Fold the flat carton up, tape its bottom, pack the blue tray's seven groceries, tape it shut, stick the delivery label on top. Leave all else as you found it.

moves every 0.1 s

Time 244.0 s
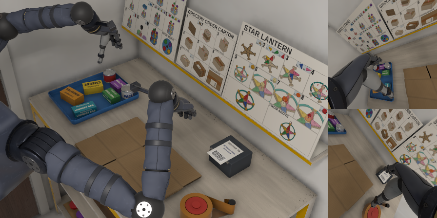C538 R510718508500600500551500586096t515488623i521606624m504606625r487607622l472604602e490723428 L453696582500600500449500414096t515512623i521394624m504394625r487393622l472396602e365670582

hold
R500497500 L500497500
R500490500e500490500 L500490500e500491500
R499481500e500482500 L499482500e500482500
R499476500e500477500 L499476500e500477500
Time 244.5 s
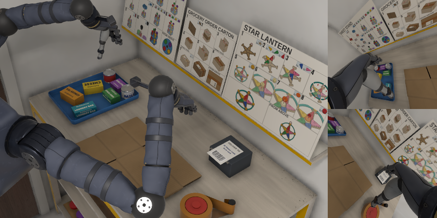C538 R510713508500600500551500586096t515488623i521606624m504606625r487607622l472604602e490718428 L453691582500600500449500414096t515512623i521394624m504394625r487393622l472396602e365666582

R499477500e500477500 L499476500e500477499
R500480500e500480500 L500480500e500479500
R500487500e499488500 L500488500e500485502
L500495500
hold
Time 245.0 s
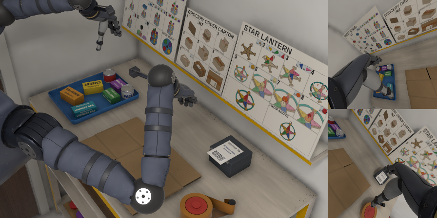C538 R510705508500600500551500586096t515488623i521606624m504606625r487607622l472604602e490710428 L453683582500600500449500414096t515512623i521394624m504394625r487393622l472396602e365657583

hold
hold
hold
B500500498
B500500492
B500500481
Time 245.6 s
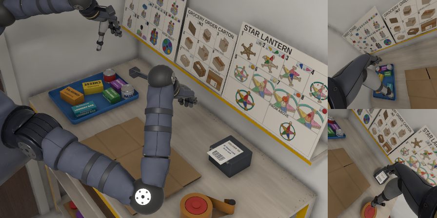C538 R510705507500600500552500585096t515488623i521606624m504606625r487607622l472604602e490710427 L454683582500600500448500415096t515512623i521394624m504394625r487393622l472396602e366657582

B500500469
R501500498 L501500498 B500500458
R501500497 B500500449
L501500498 B500500441
B500500434
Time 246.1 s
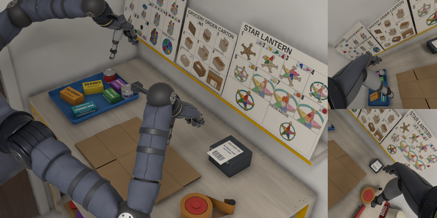C538 R513705482500600500565500576096t515488623i521606624m504606625r487607622l472604602e480710407 L470684565500600500435500424096t515512623i521394624m504394625r487393622l472396602e383657580

R499500499 B500500428
B500500424
L500499499 B500500422
B500500421
B500500421
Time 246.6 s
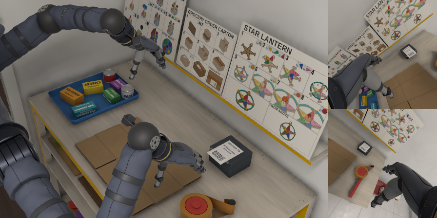C538 R508706438500600500584500554096t515488623i521606624m504606625r487607622l472604602e455711376 L491683530500600500416500446096t515512623i521394624m504394625r487393622l472396602e411657569

B500500424
B500500429
B500500435
B500500442
R500499501 B500500450
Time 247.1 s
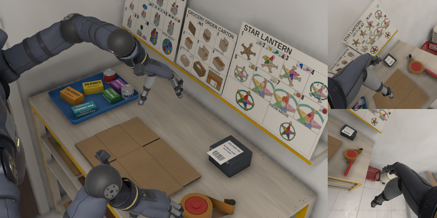C538 R493706401500600500595500531096t515488623i521606624m504606625r487607622l472604602e425711355 L500683494500600500405500469096t515512623i521394624m504394625r487393622l472396602e433657553

L499500502 B500500460
R500499502 B500500471
B500500482
R501500502 B501500492
R501500502 L500500503 B508500499
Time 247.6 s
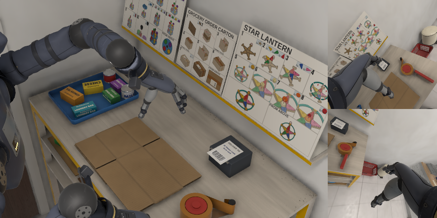C538 R485705389500600500598500521096t515488623i521606624m504606625r487607622l472604602e413710349 L500683481500600500402500479096t515512623i521394624m504394625r487393622l472396602e440657546

B518500501
B523500501
B516500501
B506500506
B500500519
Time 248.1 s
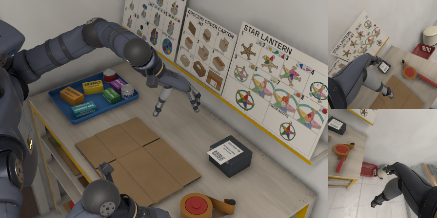C538 R496706392499600500598501522096t515488623i521606624m504606625r487607622l472604602e422710351 L511685484499600500402499478096t515512623i521394624m504394625r487393622l472396602e448657548

R492496500 B499500537
L497498503 B499500553
R504501505 B500500562
R505501504 B500500562
B500500555
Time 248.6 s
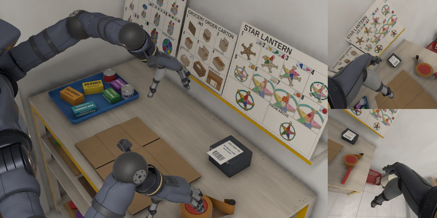C538 R508706418500600500592500540096t515488623i521606624m504606625r487607622l472604602e445710364 L505684511500600500408500460096t515512623i521394624m504394625r487393622l472396602e433657562

B500500543
R496499497 B500500526
hold
R501501498 L502501498
hold
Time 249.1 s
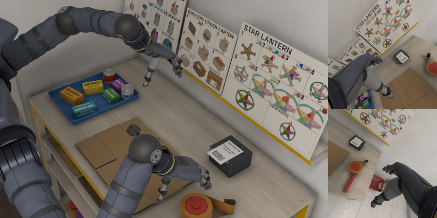C538 R512705430500600500588500548096t515488623i521606624m504606625r487607622l472604602e454710371 L501683522500600500412500452096t515512623i521394624m504394625r487393622l472396602e425657567

R500500499
L499499501
hold
hold
hold
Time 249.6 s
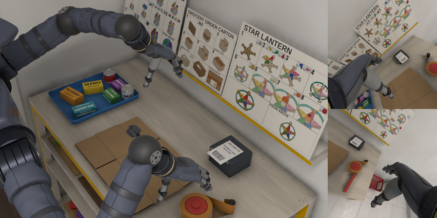C538 R512705429500600500588500548096t515488623i521606624m504606625r487607622l472604602e454710371 L501683522500600500412500453096t515512623i521394624m504394625r487393622l472396602e426657567

hold
hold
Lt502499500i500499499
Lt527482502i501494497m500494499r500498500
Lt554452492i503477488m500480496r499489496l498497498
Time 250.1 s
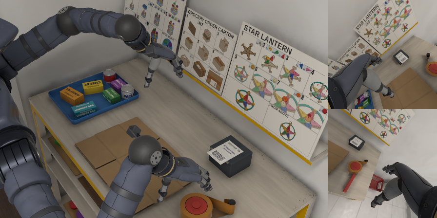C538 R512705429500600500588500548096t515488623i521606624m504606625r487607622l472604602e454710371 L501683522500600500412500453096t521509624i521393624m504393625r487393622l472396602e426657567

Lt558424473i504470481m500466487r497475488l495493495
Lt527410455i504472479m500466484r496471483l491486488
Lt491425457i503485486m501477485l490485486
Lt477456474m501488491r498489491l493487488
Li501495495m500492492r499493493l496494493
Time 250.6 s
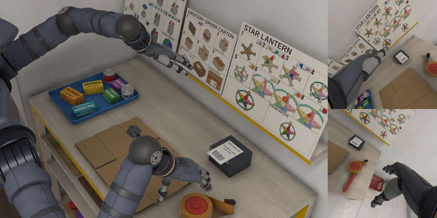C538 R512705429500600500588500548096t515488623i521606624m504606625r487607622l472604602e454710371 L501683522500600500412500453031t565402576i526360601m505352607r483361604l462382592e426657567

Lt491495499r499494494l498496496
L500501502497499500500t497498499r499496495l499499499
L500503506490498502500i500499498m500499499l499497497
L501507510481496503500t499499499i500499498r500498497l500500499
L502511515472493505500r500498497
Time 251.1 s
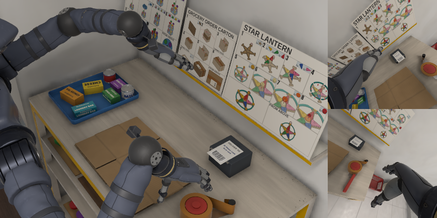C538 R512705429500600500588500548096t515488623i521606624m504606625r487607622l472604602e454710371 L502685523498599485414491450030t556396575i527357598m504346602r483357601l461379588e425660571

L502514518467492506500i500499498
L502515518465492506500l499496495
L501515517465491506500
L500516515466490508500
L499517514467489510500
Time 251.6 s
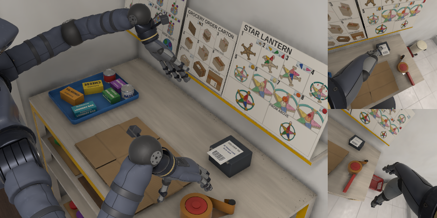C538 R512705429500600500588500548096t515488623i521606624m504606625r487607622l472604602e454710371 L502692530494570429426449456028t556396574i526359600m504347602r483358601l461380589e421680588

L498519513467488511500
L496520512468488512500
L495520510469488514500
L494520508470487516500
L494521507471487517500
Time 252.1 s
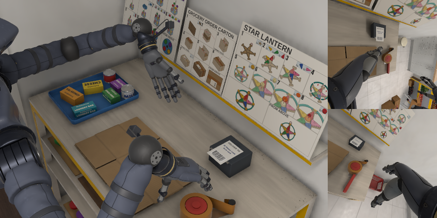C538 R512705429500600500588500548096t515488623i521606624m504606625r487607622l472604602e454710371 L501700535504517402451415483028t556396574i526359600m504347602r483358601l461380589e413702596

L493521507471487517500
L492521506472487518500
L491521505472488519500
L490521504472488519500
L490521503473487520500
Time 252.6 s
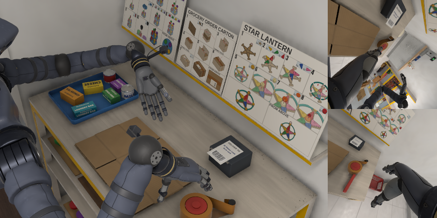C538 R512705429500600500588500548096t515488623i521606624m504606625r487607622l472604602e454710371 L498710538530471409483405525028t556396574i526359600m504347602r483358601l461380589e401722599

L489521502474487521500
L489520502474488521500
L488521501474488522500
L488520501474488522500
L488519501474489522500
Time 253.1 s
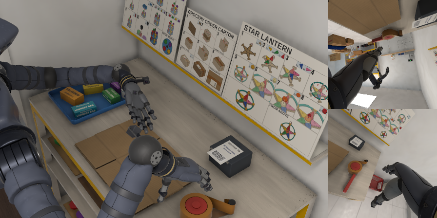C538 R512705429500600500588500548096t515488623i521606624m504606625r487607622l472604602e454710371 L493720540566453441508426567028t556396574i526359600m504347602r483358601l461380589e385737600

L488519500475489523500
L487520500475488523500
L487520499475488523500
L487519499475488523500
L487518500476487523500
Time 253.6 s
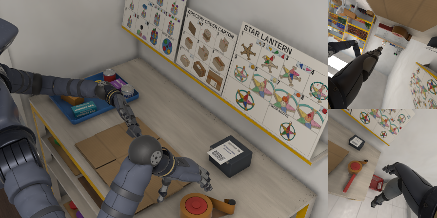C538 R512705429500600500588500548096t515488623i521606624m504606625r487607622l472604602e454710371 L487731542593469479512471595028t556396574i526359600m504347602r483358601l461380589e371743600

L487519500476487523500
L488519499476487523500
L488519499476487523500
L487519500476486523500
L487520500476485523500
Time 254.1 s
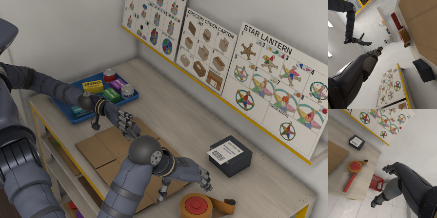C538 R512705429500600500588500548096t515488623i521606624m504606625r487607622l472604602e454710371 L481743543599510509490517598028t556396574i526359600m504347602r483358601l461380589e364738605

L487521500477485523500
L487522500477485523500
L486522500478484523500
L486523500479483524500
L485524499479482524500
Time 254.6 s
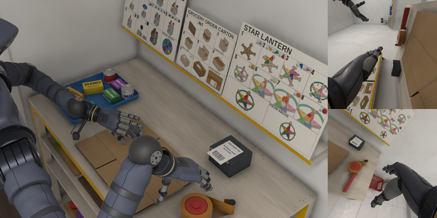C538 R512705429500600500588500548096t515488623i521606624m504606625r487607622l472604602e454710371 L473757543579558522449542575028t556396574i526359600m504347602r483358601l461380589e364736606

L485525499480481523500
L485527499481481523500
L485528500481481524500
L484528499481480524500
L484528500482480524500
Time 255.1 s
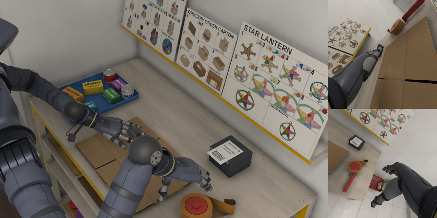C538 R512705429500600500588500548096t515488623i521606624m504606625r487607622l472604602e454710371 L463774542537592515411531535028t556396574i526359600m504347602r483358601l461380589e367742602

L485527500484482523500
L488522501487485518500
L491516501491489513500
hold
L499502500499499501500
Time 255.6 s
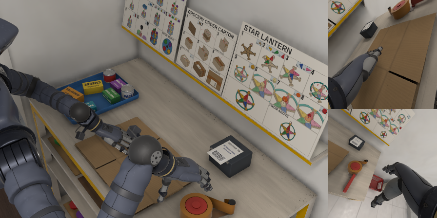C538 R512705429500600500588500548096t515488623i521606624m504606625r487607622l472604602e454710371 L456784542507600500401507508028t556396574i526359600m504347602r483358601l461380589e368745599

hold
L500500500500500500500
L500504500
L500514500
L499522500
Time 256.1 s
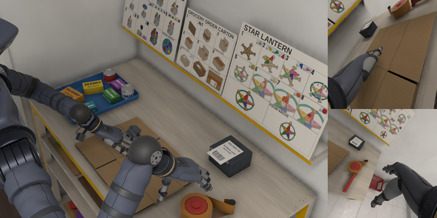C538 R512705429500600500588500548096t515488623i521606624m504606625r487607622l472604602e454710371 L456787542507600499401507508028t556396574i526359600m504347602r483358601l461380589e367746598

L499523500e496504497
L500519500
L500513501r500498497
L501512502m500501501r499498497
L507510505
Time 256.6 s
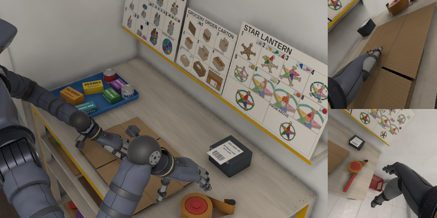C538 R512705429500600500588500548096t515488623i521606624m504606625r487607622l472604602e454710371 L456794542511599499401511508030t556396574i526357598m504344599r483356599l461380589e365748597

L514508510r499498498
L520507515i500499498m500503504r499498497
L522507516i500499498m499504505
L519506514i500500498m499505506r499499498
L512502510i500500498r498500498
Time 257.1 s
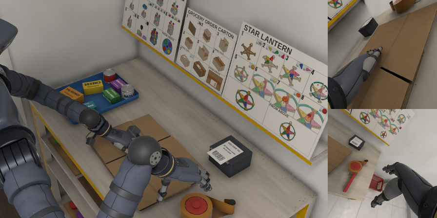C538 R512705429500600500588500548096t515488623i521606624m504606625r487607622l472604602e454710371 L465794547511599499401511509031t556396574i527356597m505344598r483354597l461380589e370747597

L506493507i500500497m499506506r498500498
L502484504i500499496m498506507r498499497
L501477502m498505506r499497495
L500478500i500500501m499500500r501500500
L499487500i499501503m500497497r501501502
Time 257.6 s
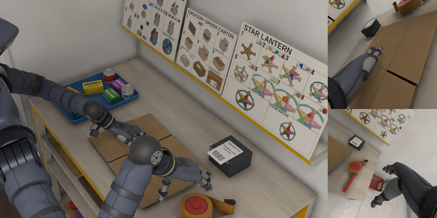C538 R512705429500600500588500548096t515488623i521606624m504606625r487607622l472604602e454710371 L467786549508600499401508508028t556396574i527356594m504350606r481353594l461380588e374743599

Li499502504m501497496
Li500500501r500501502
L501500500
hold
R500501500t500502501i500498501m500498500r500498500l500498501
